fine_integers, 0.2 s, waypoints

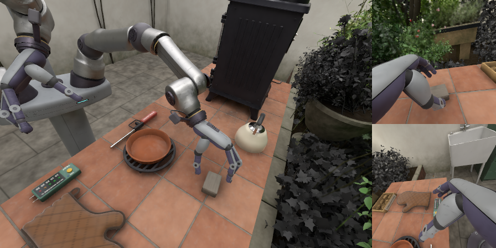R 508 -33 202, 66 27 -70, 15 -96 -22, 106, tips 16 -12 136, 28 115 137, 6 116 138, -18 116 134. L 828 249 66, 40 -30 -86, -82 -53 -20, 73, tips 16 -6 137, 27 -96 138, 6 -96 138, -16 -96 134. Camera 950 -12 478, -53 53 -66, 65 76 10
50787,-3286,20201,-26735,-915,-10494,10560,1639,-1215,13572,2838,11469,13733,550,11575,13786,-1762,11578,13387,82801,24902,6643,25736,-14913,7993,7294,1612,-635,13674,2655,-9559,13792,550,-9601,13798,-1586,-9634,13369

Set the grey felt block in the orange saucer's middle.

50780,-3287,20201,-26707,-1031,-10468,10560,1639,-1015,13672,2838,11169,13833,550,11275,13786,-1762,11278,13387,82838,24765,6543,25736,-14911,7982,7304,1615,-632,13675,2625,-9581,13791,550,-9620,13801,-1561,-9653,13368
